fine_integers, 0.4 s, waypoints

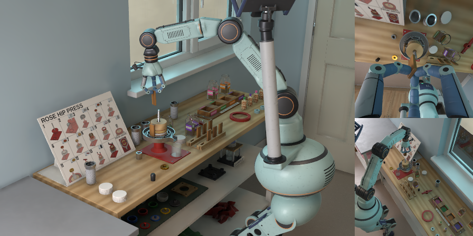R 488 221 289, -6 -6 -100, -35 -93 7, 5, tips 0 -14 132, 6 6 131, -7 6 130. Base. Camera -819 1816 1041, 55 -74 -39, -80 -60 1
48834,22059,28926,30249,-5530,-682,543,0,-1411,13190,631,598,13089,-710,607,13038,0,0,0

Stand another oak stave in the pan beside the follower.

50674,23810,19713,28325,-11469,-505,0,0,-963,12878,297,184,12785,-500,218,12834,1,1,0
